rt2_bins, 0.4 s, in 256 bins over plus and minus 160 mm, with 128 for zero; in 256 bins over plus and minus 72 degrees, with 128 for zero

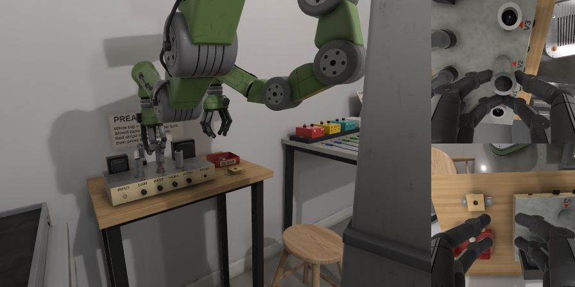R 489 -234 181, 0 0 -100, 31 95 0, 31, tips 18 -24 146, 18 23 147, -18 24 146, -18 -23 147. L 584 -8 152, -1 0 -100, -97 22 1, 24, tips 19 20 146, 18 -20 146, -18 -6 146, -18 5 145. Base. Camera -137 481 366, 65 -73 -23, -75 -65 -5

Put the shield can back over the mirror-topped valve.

0 128 128 128 128 128 128 193 128 128 128 128 128 128 128 128 128 128 128 128 128 128 117 128 128 128 236 128 128 128 128 128 128 128 128 128 128 128 128 128 128 128
